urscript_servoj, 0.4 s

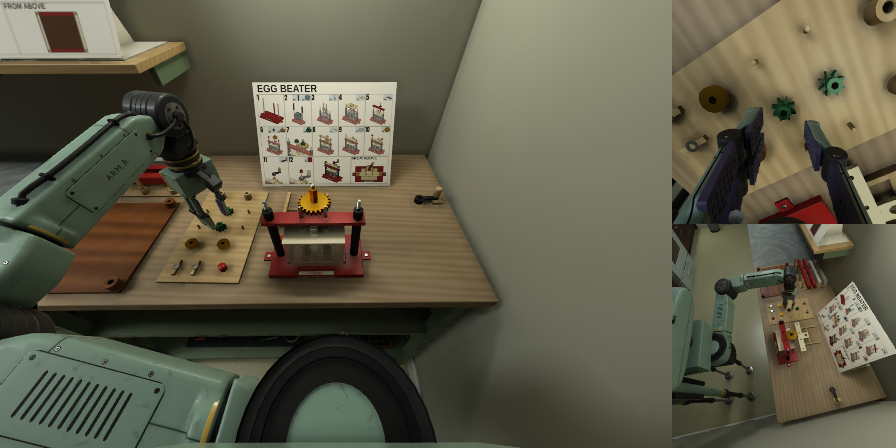R joints -87 102 79 97 -103 -100 -71, 633 307 68, 0 0 -100, 86 -52 0, 39. Torso joints 596. Base. Head 0 48. Camera 235 0 474, 67 0 -74, 0 -100 0
servoj([-1.5121, 1.7763, 1.3731, 1.6866, -1.8018, -1.7435, -1.2405])
rq_move(173)
set_torso([0.596])
set_base([0.000, 0.000, 0.0000])
set_head([-0.0008, 0.8392])

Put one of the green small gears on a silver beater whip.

servoj([-1.5182, 1.7431, 1.3969, 1.7132, -1.7664, -1.7189, -1.2488])
set_head([0.0003, 0.8389])
